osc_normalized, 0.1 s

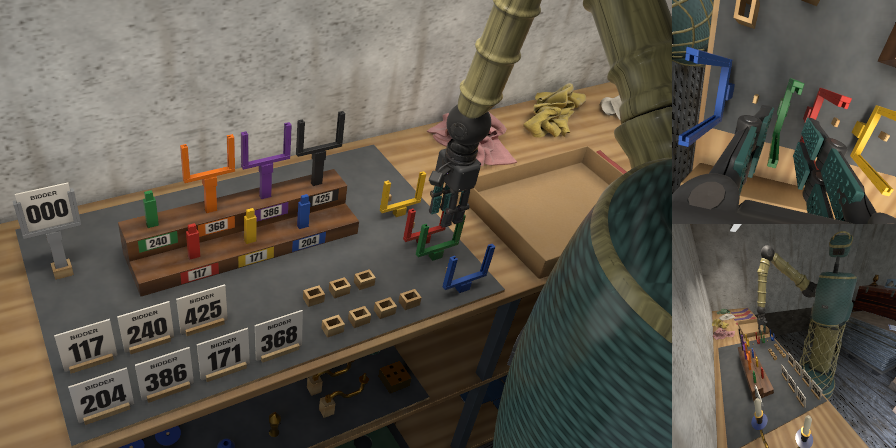R 487 -536 149, 1 0 -100, 85 -52 1, 36. Base. Camera 152 632 1121, 35 -67 -66, -85 -52 8

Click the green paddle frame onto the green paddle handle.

[0.000, 0.003, -0.039, 0.000, 0.000, 0.000, 0.36, 0.000, 0.000, 0.000]
